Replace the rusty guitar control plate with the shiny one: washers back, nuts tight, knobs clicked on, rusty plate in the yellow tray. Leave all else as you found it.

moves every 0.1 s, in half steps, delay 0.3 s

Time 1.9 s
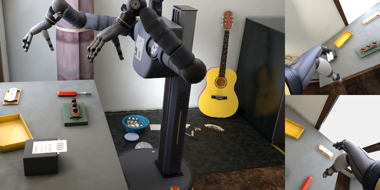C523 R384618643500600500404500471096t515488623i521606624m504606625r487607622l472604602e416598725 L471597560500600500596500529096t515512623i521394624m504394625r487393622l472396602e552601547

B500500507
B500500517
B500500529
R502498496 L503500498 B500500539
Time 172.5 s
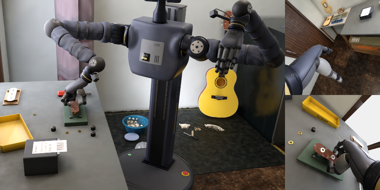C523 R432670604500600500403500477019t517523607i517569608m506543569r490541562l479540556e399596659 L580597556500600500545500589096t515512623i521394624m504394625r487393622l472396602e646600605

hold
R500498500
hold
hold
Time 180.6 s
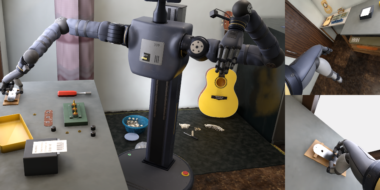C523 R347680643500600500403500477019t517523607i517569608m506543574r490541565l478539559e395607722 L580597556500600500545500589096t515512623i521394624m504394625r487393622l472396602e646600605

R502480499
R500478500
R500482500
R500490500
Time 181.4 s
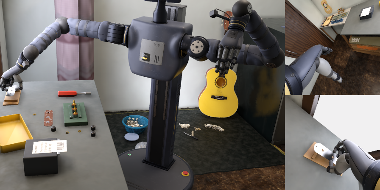C523 R347675643500600500403500477018t517523607i517569608m506543570r490541563l479539556e395607723 L580597556500600500545500589096t515512623i521394624m504394625r487393622l472396602e646600605

R540456482
R566462470
R583476462
R591492457
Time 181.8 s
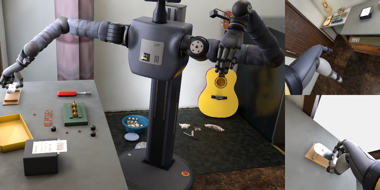C523 R351669641500600500403500477018t517523607i517569608m506543570r490541563l479539556e395607724 L580597556500600500545500589096t515512623i521394624m504394625r487393622l472396602e646600605

R593500456e490482461
R592500459e487478454
R593500456
R593500456
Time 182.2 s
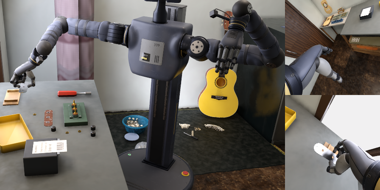C523 R368666633500600500403500477018t517523607i517569608m506543570r490541563l479539556e394606720 L580597556500600500545500589096t515512623i521394624m504394625r487393622l472396602e646600605

R594500458499498498500
R592500459e494482423
R592500459e498478414
R593498456e505480402
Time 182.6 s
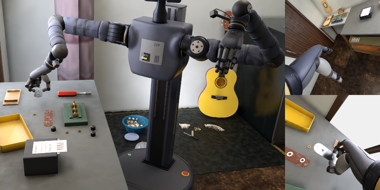C523 R391666622500600500403500477018t517523607i517569608m506543570r490541563l479539556e391601704 L580597555500600500545500589096t515512623i521394624m504394625r487393622l472396602e646600605

R593500456e512486398
R591500457e517490399
R590502460e524494400
R584504461e529500406
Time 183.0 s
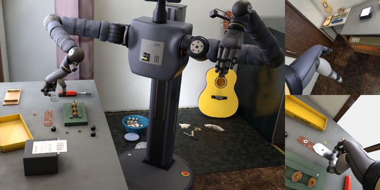C523 R409666614500600500403500477018t517523607i517569608m506543570r490541563l479539556e391597688 L580597556500600500545500589096t515512623i521394624m504394625r487393622l472396602e646600605

R563512472e526504429
R539516483
R516512492
R503504498
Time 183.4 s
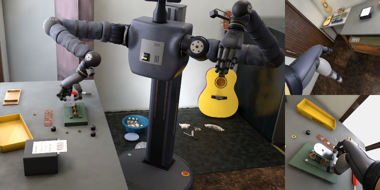C523 R430667604500600500403500477018t517523607i517569608m506543570r490541563l479539556e397596662 L580597555500600500545500589096t515512623i521394624m504394625r487393622l472396602e646600605

R500500500500498500500
hold
hold
hold
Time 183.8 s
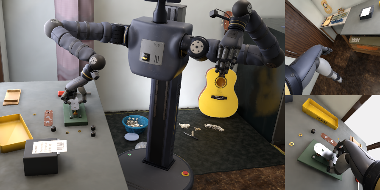C523 R432669603500600500403500476018t517523607i517569608m506543570r490541563l479539556e398597660 L580597556500600500545500589096t515512623i521394624m504394625r487393622l472396602e646600605

hold
R498500501500498500500
R499502503500494500500
R501508502
R500512500
R500514500
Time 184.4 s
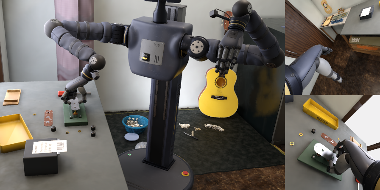C523 R432669603500600500403500475018t517523607i517569608m506543570r490541563l479539556e398597660 L580597556500600500545500589096t515512623i521394624m504394625r487393622l472396602e646600605

R500514500
R500512500
R500510500
R500508500
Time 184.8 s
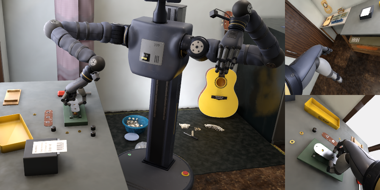C523 R432671603500600500404500473018t517523607i517569608m506543570r490541563l479539556e398599660 L580597555500600500545500589096t515512623i521394624m504394625r487393622l472396602e646600605

R500508500
R500508500
R500508500t500505498i501493497m500500499r499501498l500500499
hold
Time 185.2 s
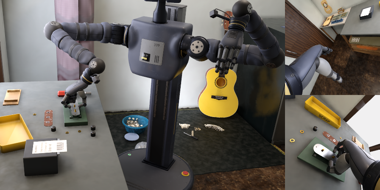C523 R432674603500600500404500473018t517523607i517569608m506543570r490541563l479539556e398600660 L580597556500600500545500589096t515512623i521394624m504394625r487393622l472396602e646600605

Rt500507498i501491497m500501498l500501498
hold
hold
Rt500504499i501496498
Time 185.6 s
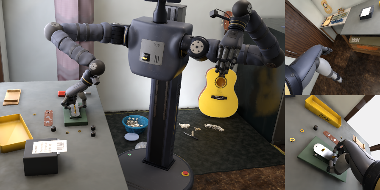C523 R432675603500600500404500473018t517523607i517569608m506543569r490541561l479540555e398601659 L580597556500600500545500589096t515512623i521394624m504394625r487393622l472396602e646600605

Rt500500499i500500499m500499501l500499501
Rt500498500i500502500
Rt500497500i500503500
Rt500495500i500505500
Rt499495500i499507499m500500502r500500502l501500502
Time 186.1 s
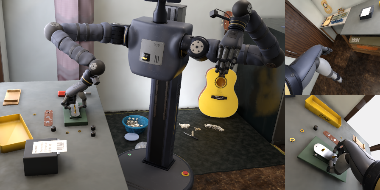C523 R432675603500600500404500473019t517523607i517569608m506543569r490541561l478540555e398601659 L580597556500600500545500589096t515512623i521394624m504394625r487393622l472396602e646600605

Rm500500503r500499503
Rm500500504r500498503
Rr500499503l500500502
hold
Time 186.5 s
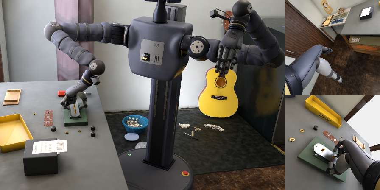C523 R432675603500600500404500473028t517517607i516576608m506543571r490541562l479539557e398601659 L580597556500600500545500589096t515512623i521394624m504394625r487393622l472396602e646600605

R501496502m500500501l500500502
R501486502r500500501
R500476500
R498470501
